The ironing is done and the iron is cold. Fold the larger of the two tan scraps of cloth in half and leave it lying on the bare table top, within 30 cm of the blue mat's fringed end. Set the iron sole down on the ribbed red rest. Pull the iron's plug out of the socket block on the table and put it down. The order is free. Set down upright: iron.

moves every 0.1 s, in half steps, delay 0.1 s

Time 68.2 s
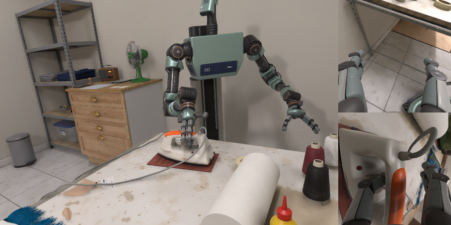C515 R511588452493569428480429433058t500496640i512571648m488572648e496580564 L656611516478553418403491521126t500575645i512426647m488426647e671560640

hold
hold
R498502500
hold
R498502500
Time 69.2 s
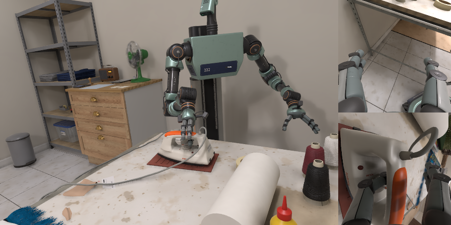C515 R511588454493569428480429433060t500496640i512574647m488574647e496580566 L656611516478553418403491521126t500575645i512426647m488426647e671560640

R514500535
R516496537
R514488537
R512484531
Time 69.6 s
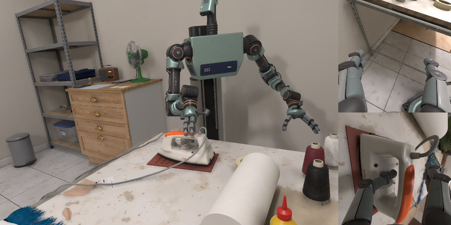C515 R514586462493569428480429433060t500496640i512574647m488574647e501582573 L656611516478553418403491521126t500575645i512426647m488426647e671560640

R509482523
R505490514
R500498506
hold
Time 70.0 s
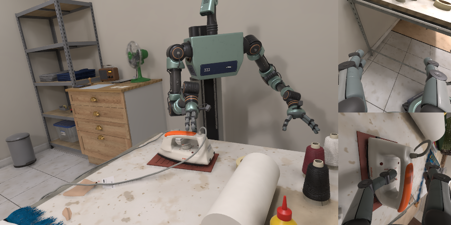C515 R516584465493569428480429433060t500496640i512574647m488574647e503583574 L656611516478553418403491521126t500575645i512426647m488426647e671560640

hold
hold
R500494500e502492496 L500494502e504490500
R498482500e502480496 L500482502e504476500
R498468502e500466496 L498468502e502464500
